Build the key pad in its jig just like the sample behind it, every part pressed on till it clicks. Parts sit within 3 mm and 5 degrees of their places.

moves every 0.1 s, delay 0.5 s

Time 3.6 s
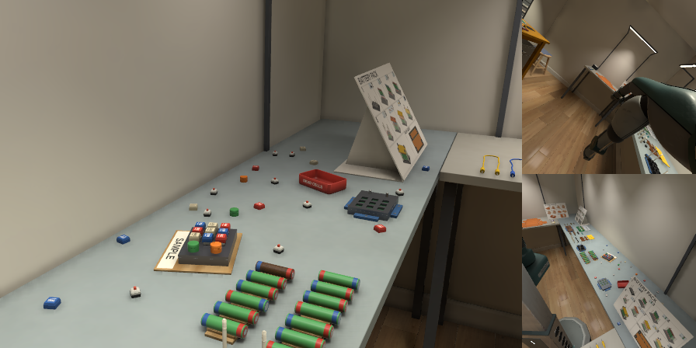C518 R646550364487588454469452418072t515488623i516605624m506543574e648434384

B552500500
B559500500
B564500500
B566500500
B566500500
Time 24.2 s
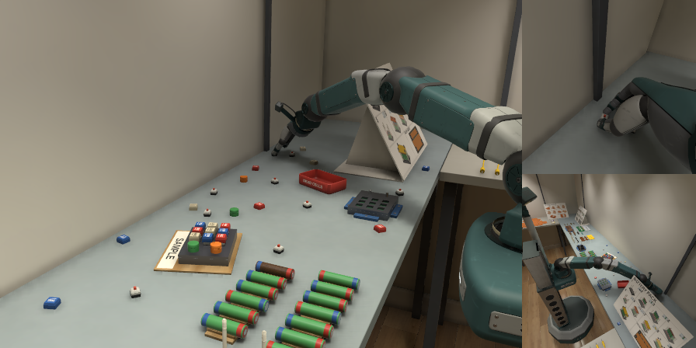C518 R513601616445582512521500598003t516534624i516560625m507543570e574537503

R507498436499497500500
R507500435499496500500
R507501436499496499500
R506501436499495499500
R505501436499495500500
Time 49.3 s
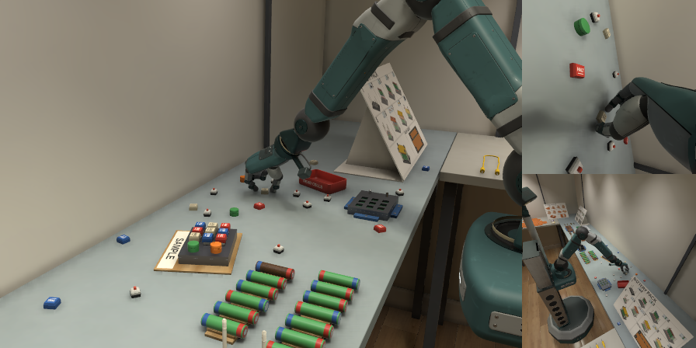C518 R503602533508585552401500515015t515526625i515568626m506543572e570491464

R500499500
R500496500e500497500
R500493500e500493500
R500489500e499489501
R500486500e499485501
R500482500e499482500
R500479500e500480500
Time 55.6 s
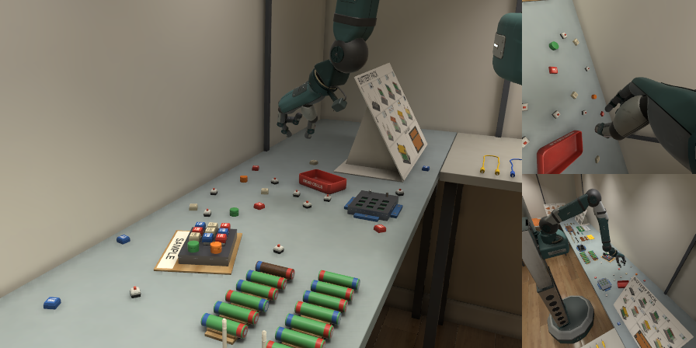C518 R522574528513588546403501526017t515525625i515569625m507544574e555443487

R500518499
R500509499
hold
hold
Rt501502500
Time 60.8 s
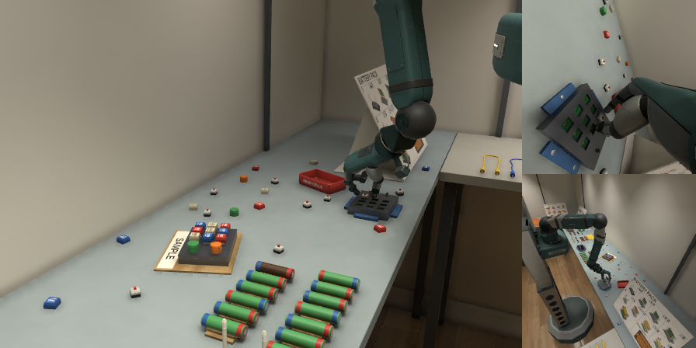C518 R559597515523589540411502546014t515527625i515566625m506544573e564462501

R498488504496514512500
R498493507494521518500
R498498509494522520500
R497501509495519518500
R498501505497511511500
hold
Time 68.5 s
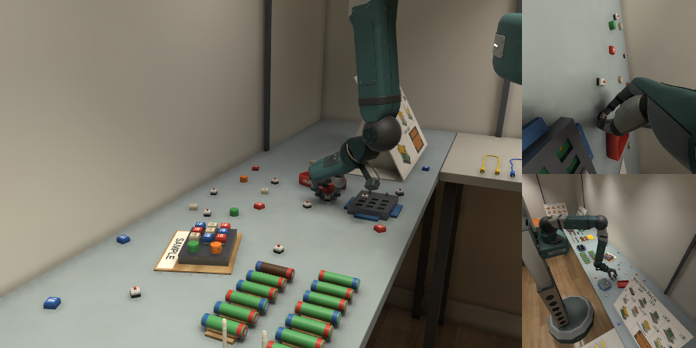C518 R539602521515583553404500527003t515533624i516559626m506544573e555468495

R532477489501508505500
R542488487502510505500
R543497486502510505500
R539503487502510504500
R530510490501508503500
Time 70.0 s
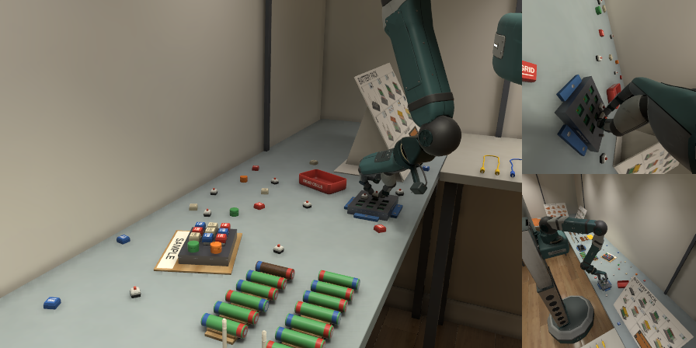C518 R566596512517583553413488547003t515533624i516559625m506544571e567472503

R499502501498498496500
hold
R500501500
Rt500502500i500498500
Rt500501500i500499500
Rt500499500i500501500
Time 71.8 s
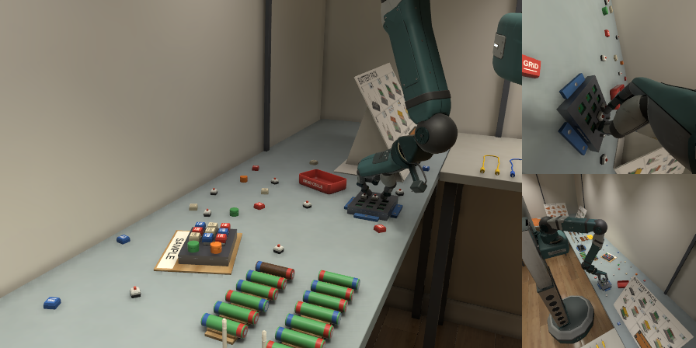C518 R566597512520583551411494545010t515529625i515563625m506544572e567470503

R499493501499501501500i499506501m500500502
R499489502497504503500t500499500
R499490504494510508500i500499500
R498494506491515513500
R497497508489517515500i500497500
R497498508489518515500i500498500
R498500507490516513500
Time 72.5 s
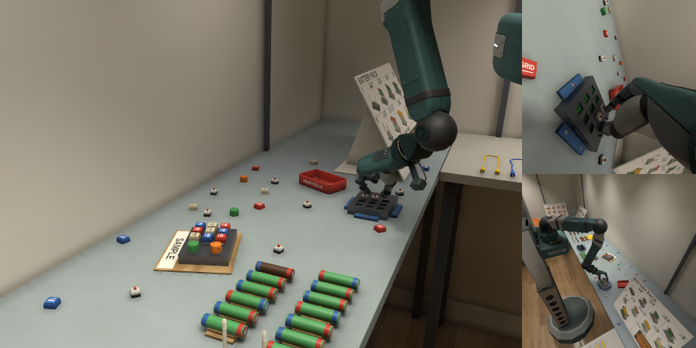C518 R565594512519585549412493547014t515527625i514569626m506544573e567467503

R498502506492514511500m500500501
R498501504496508507500
R499500502
hold
R501500500500500500500
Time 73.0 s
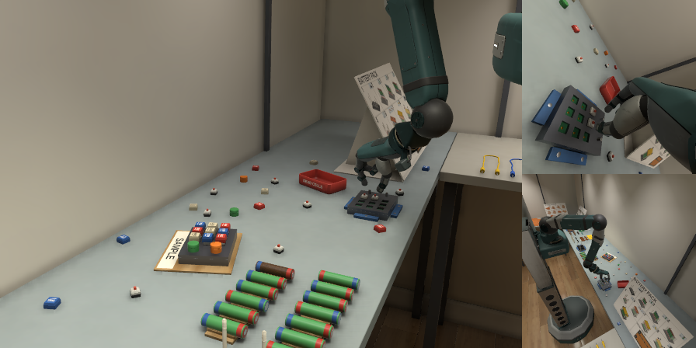C518 R563593515508596528434484573013t515527625i515567626m506544574e570461503

hold
R500502500
R499504500
R500505500
R500506500
R500506500
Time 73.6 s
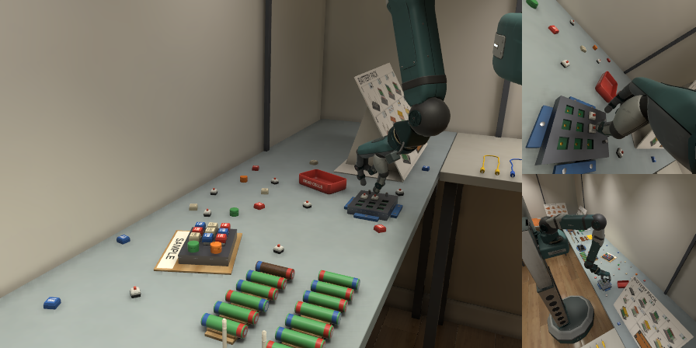C518 R563593516504597524440483578013t515527625i515567626m506544574e571461504

R500507500t501499500
hold
Rt502498501
R499500501t502497501
R499494501
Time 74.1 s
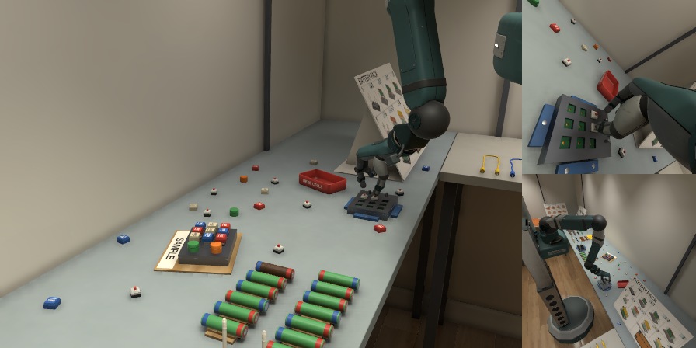C518 R563595516504597524440483578012t514528624i515567626m506544574e570463504

R499494500t502497501
Rt500499500
R500499500500500500500t499501500
hold
hold
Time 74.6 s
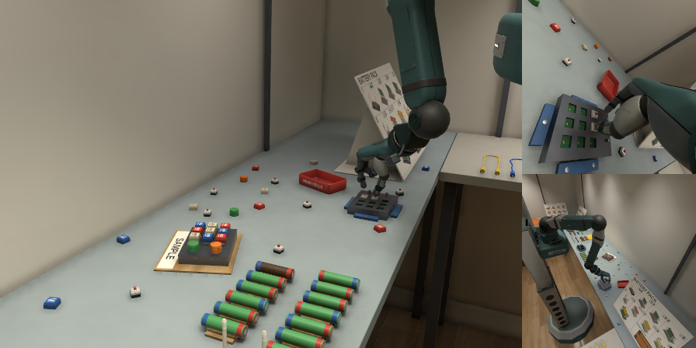C518 R563594516504597524440483578013t515527624i515566626m506544574e571462504

R503492502499502500500t500498500i500502500
R508485506498504500500
R517486514496508500500
R527492521494512500500
R533497526492515501500
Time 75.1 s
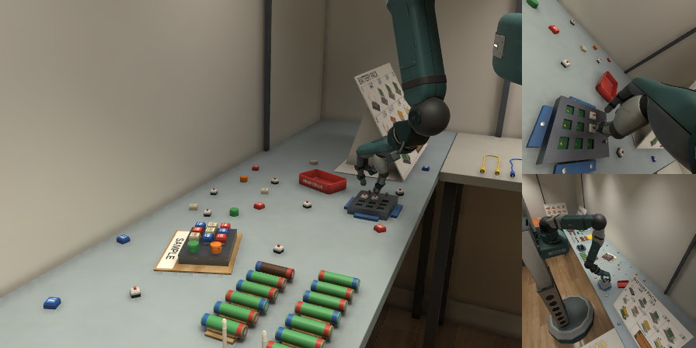C518 R563593516504597524440483578013t515527625i515567626m506544574e570461504

R535502527492516501500
R533509524492515501500
R527516521493512501500
R518523513495508501500
R510526506497504500500
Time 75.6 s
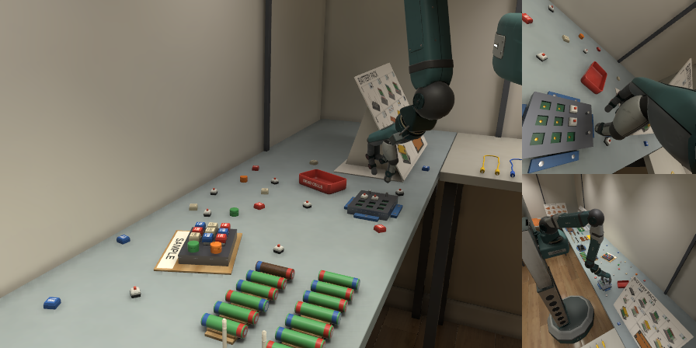C518 R575588525507599512458491590016t515525625i515568626m506544575e581452506

R504522502499502500500
R501515501
R501508500
hold
R500500500
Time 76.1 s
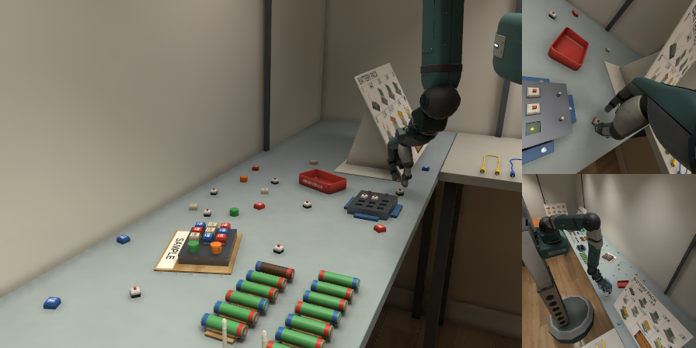C518 R585598532506600502473500596016t515525625i515568626m506544575e592457510

hold
Rt500502500i500498500
hold
Rt500506500i500493500
Rt500506500i500493500
Rt500505500i501493500
Rt500505500i501495500
Rt500501499i501497499
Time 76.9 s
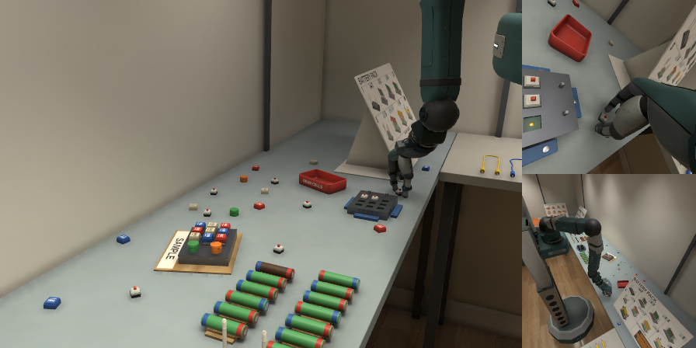C518 R585602532506600502473500596014t515526625i515567626m506544575e592462511

R500500500t500504499i501494498m500499498
R500500500500499499500m500500497
R499500500501493495500t500505499m500500497
R498501500503487492500m500500497
R498501499505485490500m500500497
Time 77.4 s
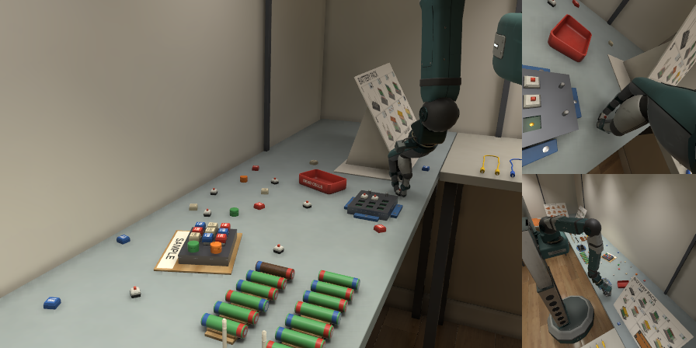C518 R585602532506600502473500596004t515532625i516559626m506544575e592461511

R498501498505484490500t501504499
R498501498505485490500
R499501498506485490500
R499501498507485490500
R499501497508485490500
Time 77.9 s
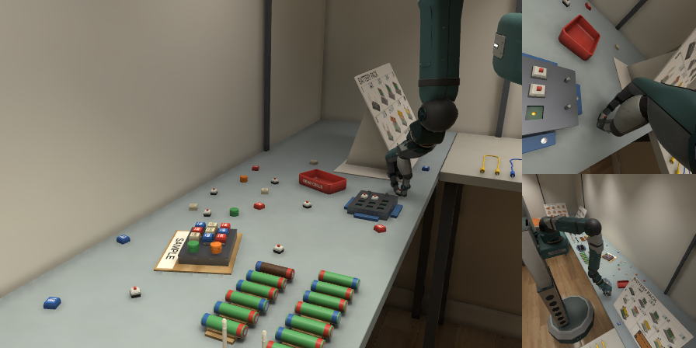C518 R585602532517598509456500590003t515532625i516558625m506544570e591462511

R499502497509486490500
R499502497510487491500
R499502497510487491500
R499502498510488491500t500503499i500497499m500500499
R500502499507493494500t500501500i500499500
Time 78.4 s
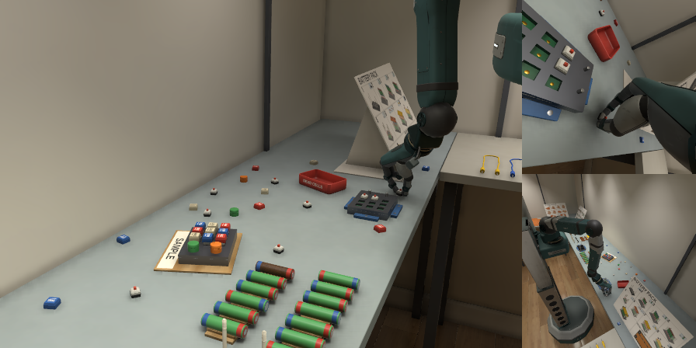C518 R585602532530592525435500576003t516532624i516558625m506544569e588465511

Rt500499500i500501500m500500501
R500500500t500497500i500503500m500500501
Rt501495500i500505500
hold
Rt500499500
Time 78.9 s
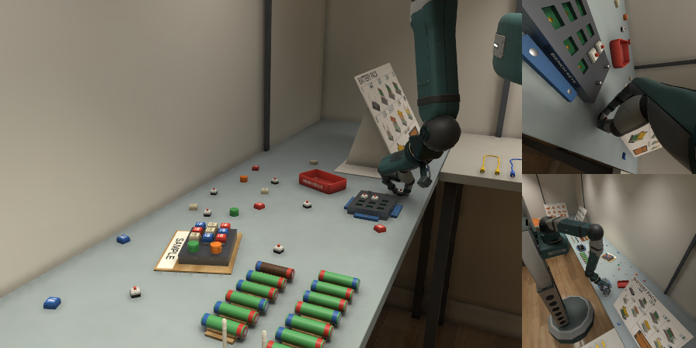C518 R585602532536580548420500560004t515532625i516558626m506544568e586471511

Ri499502500
hold
Ri500501500
R500499500
hold
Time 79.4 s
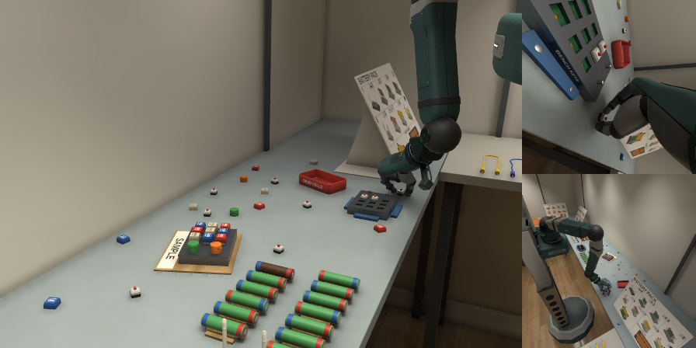C518 R585602532536581547420500560011t515528625i516563625m506544570e586471511

Ri500501500m500500501
Rm500500502
Ri499501500m500499503
Rm500499503
R501500500t500501500m500500502
R502500500499501501500t500506500i500495500m500500502
hold
Rt500506500i501494500
R500500500500500500500t500503499i500497499
Ri500497499m500500498
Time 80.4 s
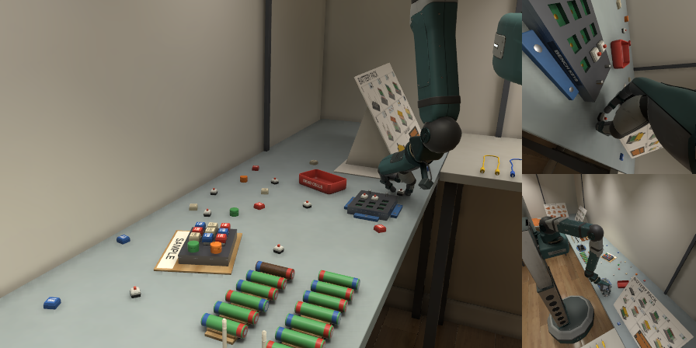C518 R585602532536581547420500560011t515528625i515565625m507543573e586471511

R500502500t500504499i501496499m500500497
R500501500
R500493499m500500498
R499483498
R495473493501499501500
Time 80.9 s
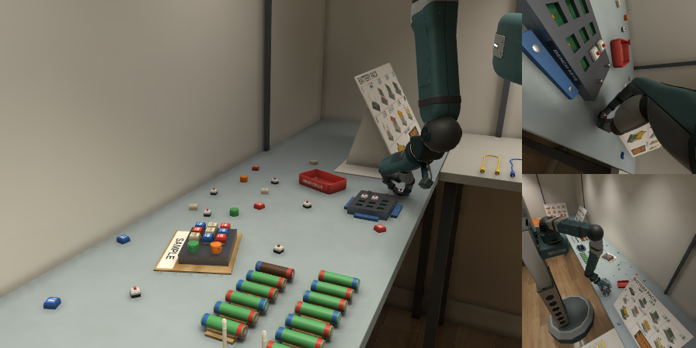C518 R585602532536581546421500561003t515534625i516560626m507543574e586471511

R491469484503498502500
R483476472504495504500
R478488463503493504500
R477497462503492504500
R480503466503492504500
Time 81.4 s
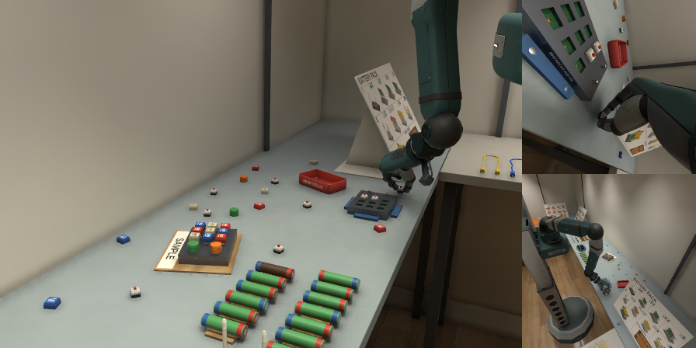C518 R585598531535581546421500561002t515534625i516560626m507543571e586465510

R485510475502494503500
R490515483501496502500
R494516492
R497513497
R500507499500500500500
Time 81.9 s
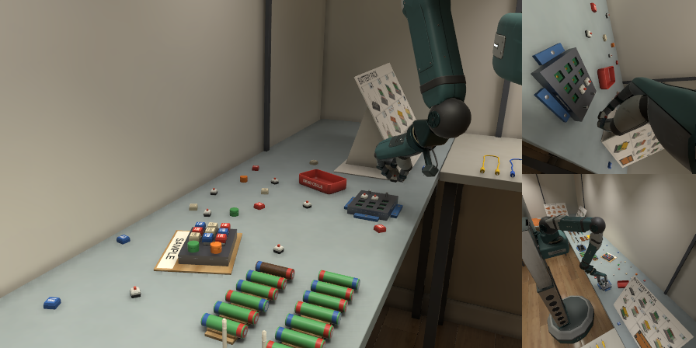C518 R574589513523580555414490550002t515534625i516560626m507543571e573467506

R500502500t502503499i500497499m500500499
hold
hold
R500501500500501502500
R500502501499502503500
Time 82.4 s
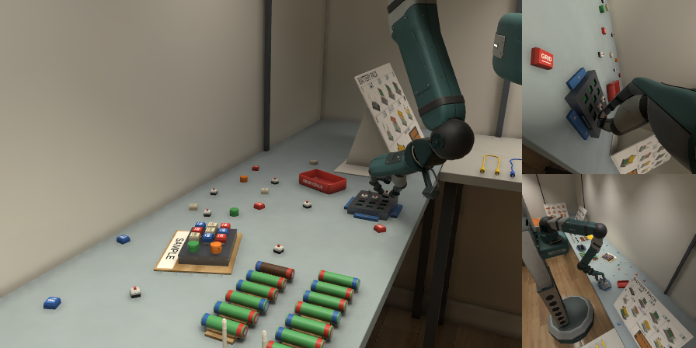C518 R571596509519580557413488547002t515534625i516560626m507543571e569476504

R500503501499502502500
R500502500
hold
Rt499502500
Rt500501500i500499500
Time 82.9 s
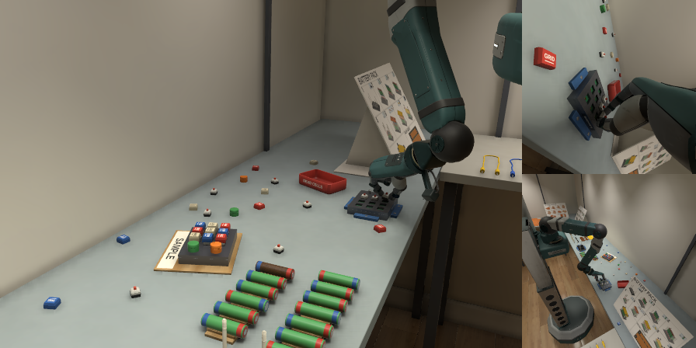C518 R571597509519580557413486548003t516534624i516559625m507544570e570477504

Rt500499500i500501500
Rt501497500i500503500
Rt501495500i500505500
hold
hold
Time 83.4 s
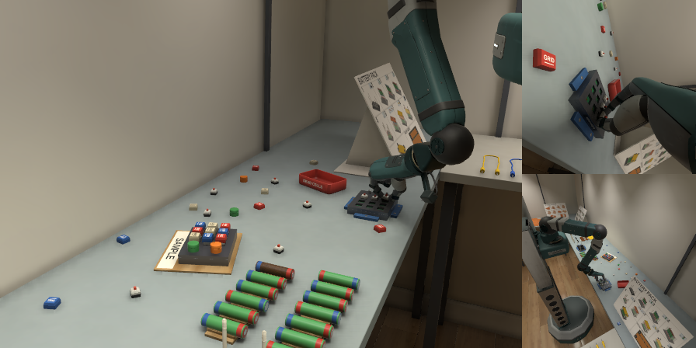C518 R571597509518581556414486549003t516534625i516559625m507544570e570477504

Ri499502500
hold
Ri499502500
hold
R500499500
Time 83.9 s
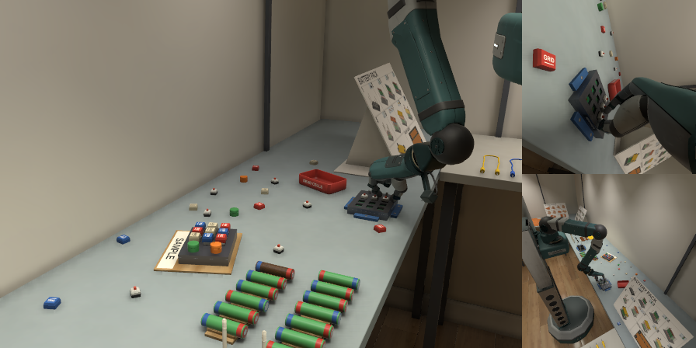C518 R571597509518581556414486549009t516529625i516563625m507544570e570477504

R500497500t500499500i500504500m500500501
R500493501499501501500t499499500m500500502
R500489502497503503500i500501500
R498490504493508508500m499500502
R497493507488513512500m499500502
R497496509486516514500
R497498509486516514500
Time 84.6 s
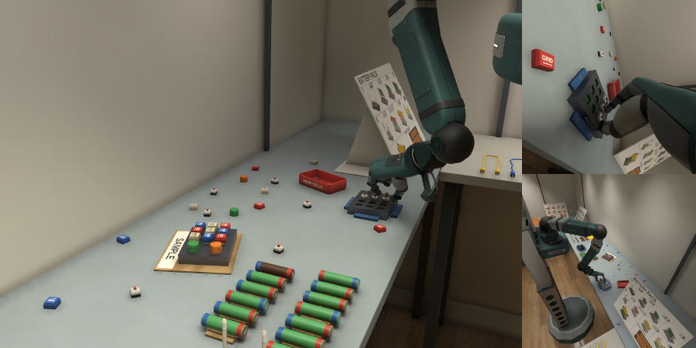C518 R571596509518581555414485550012t516528625i515567625m507543571e570476504

R497500508488515512500m500500501
R497501507490513510500
R498501505494508506500
hold
hold
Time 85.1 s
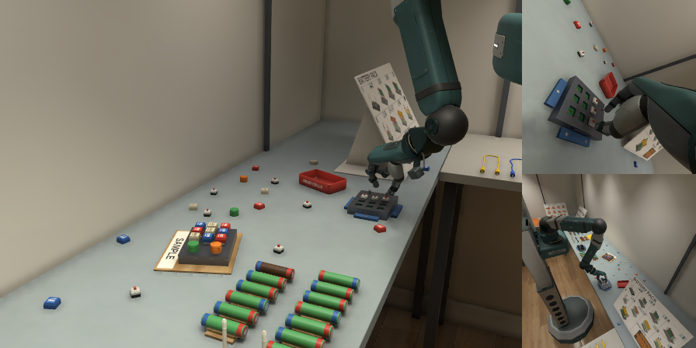C518 R569593512509594532435482574012t516528625i515567625m506543573e572465505

R500500500500500500500
hold
R500503499
R500506499
R500507500
R500508501t500499500
hold
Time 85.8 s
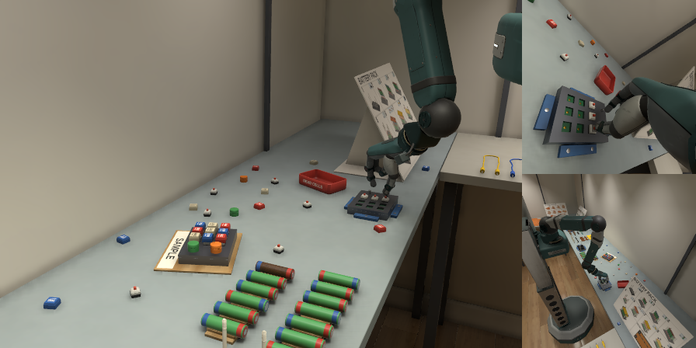C518 R568593514505597524444483581012t516528625i515567625m506543574e573463505

R499506502
R499500502t500497501
R499495502
R499494501t499497501
Rt499499500
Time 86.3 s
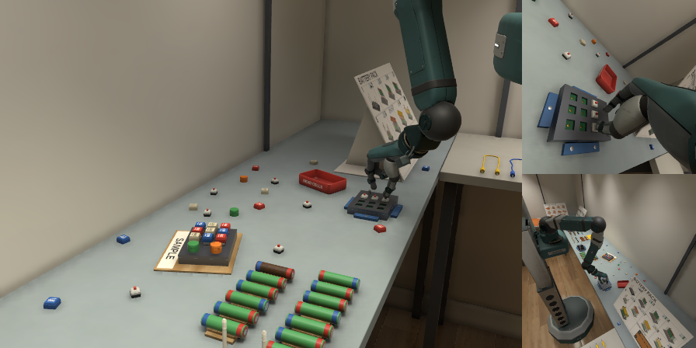C518 R568595513505597523444483581011t515529624i515567625m506543574e573464506

Rt500501500
hold
R499499500t500499500i500502500
R495491500499499501500t500498500
R487483499498499501500
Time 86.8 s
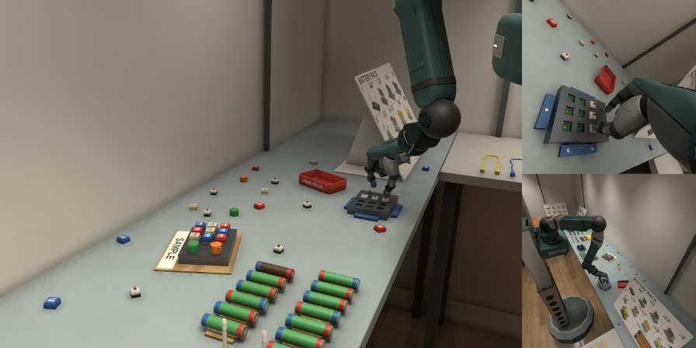C518 R568593513505597524444483581014t515526625i515567625m506543574e573463505

R470484499495497503500
R454491498491496504500
R443497498488497505500
R439501498487499505500
R443507497488500505500
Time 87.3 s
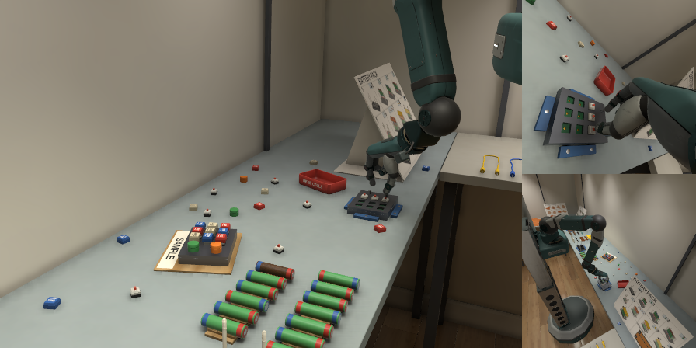C518 R566591513504597523443483581015t515525625i515569625m506543574e572458504

R451514497490501503500
R466523497493501502500
R480528498495501501500
R492526499498501501500
R498519500
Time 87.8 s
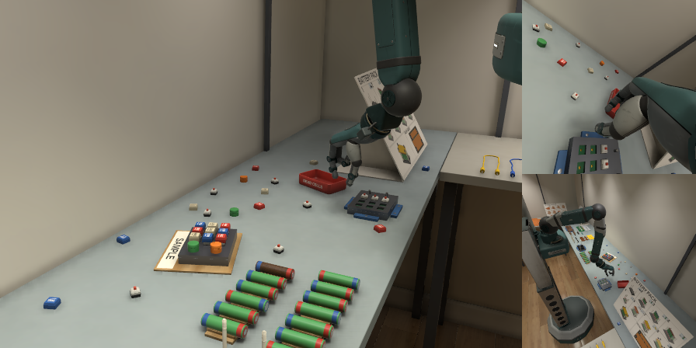C518 R540588512495600505441494580016t515525625i515569625m506543574e557450493

R500510499
hold
hold
hold
Rt500504499i500498499
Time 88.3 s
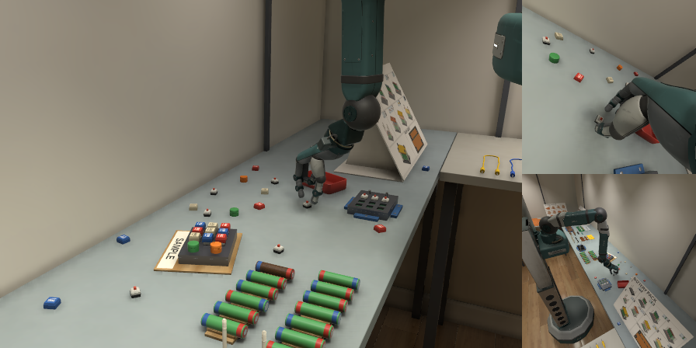C518 R527601511493600495442500582016t515525625i515569625m506543574e552461491

R500499501t500506499i500496499m500500498
Rt500509500i500490500m500501500
Rt500506501m500500501
Rt500503500i500497500m500500501
Rt500500499i500499500
Rt500503499i500497499m500500498
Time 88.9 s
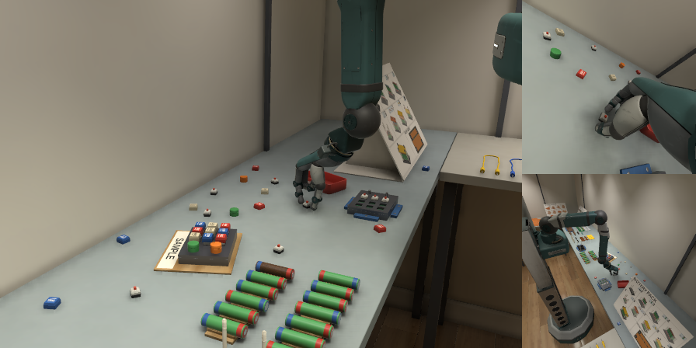C518 R527602511493600495442500582012t515528624i515567625m506543574e551462491

R500500500500499499500m500500497
R500501499502494496500m500500497
R499501499505488493500t500503499m500500497
R498500499507485492500m500500497
R498500498508484493500
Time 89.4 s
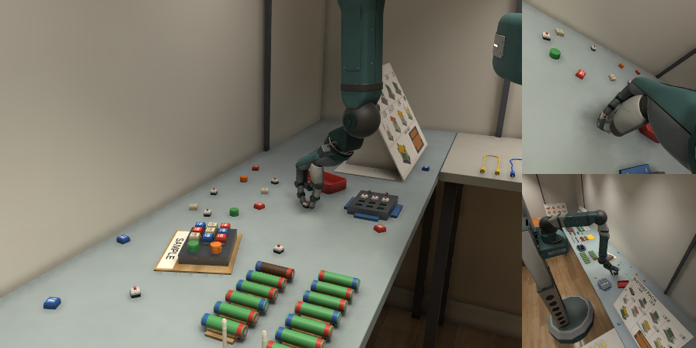C518 R527602511493600495442500582004t515533624i516560625m506544574e551462491

R499500498509484493500t500503499
R499501498509484493500
R499501498509485494500
R499501498509485494500
R499501497510485494500
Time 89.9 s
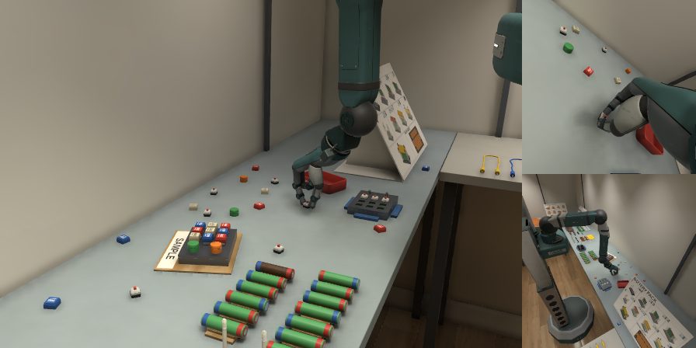C518 R527602511505600506425500566003t515534624i516559625m506544569e550461490

R500501497510485495500
R500501498511486496500
R500501498511487496500
R500501498507492498500t500501500i500499500
Rt500499500i500501500
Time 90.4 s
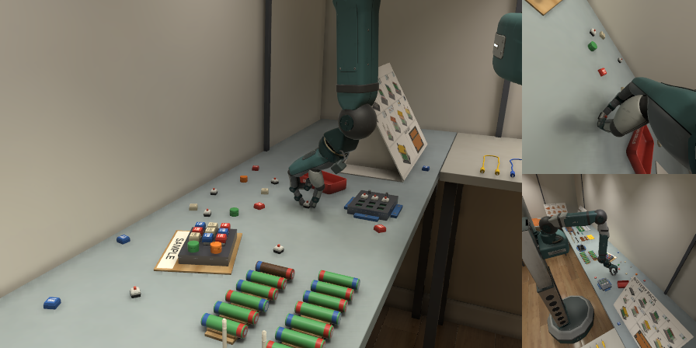C518 R527602511512596526409500541003t515534624i516559625m506544569e548462488

Rt500497500i500503500
Rt500497500
hold
hold
R500499500i499502500
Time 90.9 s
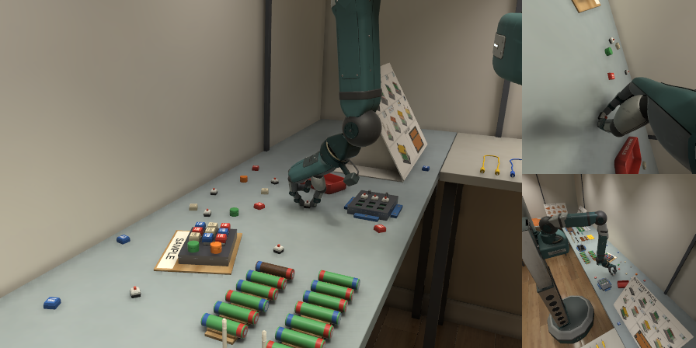C518 R527602510511591540404500527004t515533624i516560625m506544569e547465487

hold
Rm500500502
Rt500499500i500501500
Ri500501500m500499503
Rm500500502
Rm500500502
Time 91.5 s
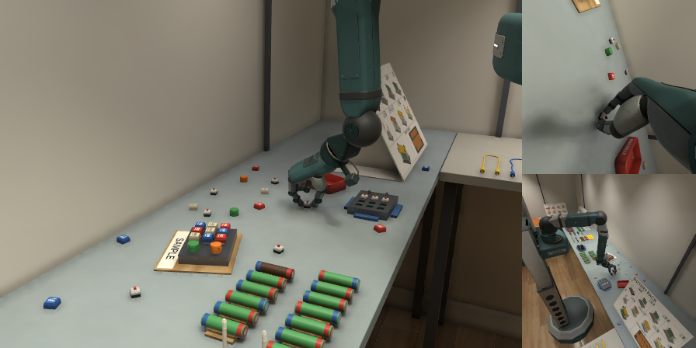C518 R527602510511591540404500527008t515530624i515563625m506544569e547465487

Rm500500502
R500500500501499499500t500504500i500497500m500500502
hold
Ri500496500
Rt500503500i500496500
Rt500503500i500496500
Rt500501500i500499500m500500499
Rm500500498
